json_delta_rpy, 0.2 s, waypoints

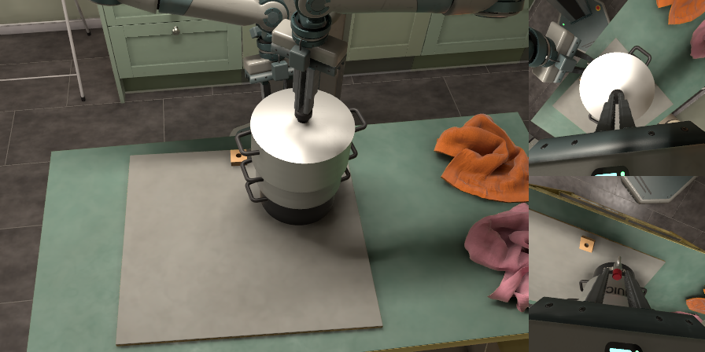R 473 86 983, 28 20 -94, -59 81 0, 36. L 575 161 1162, 0 -1 -100, 22 98 -1, 9. Base. Camera 1427 356 2016, -60 -19 -78, -32 95 1

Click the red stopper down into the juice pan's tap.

{"right": {"position": {"x": -1.4, "y": -1.1, "z": 4.1}, "rotation": {"roll": 0.0, "pitch": 0.1, "yaw": 0.0}}, "left": {"position": {"x": 0.4, "y": 0.6, "z": 4.9}, "rotation": {"roll": 0.0, "pitch": 0.1, "yaw": 0.0}, "grip": 0.38}, "base": {"forward": 0.0, "left": -0.1, "turn_left": 0.0}}
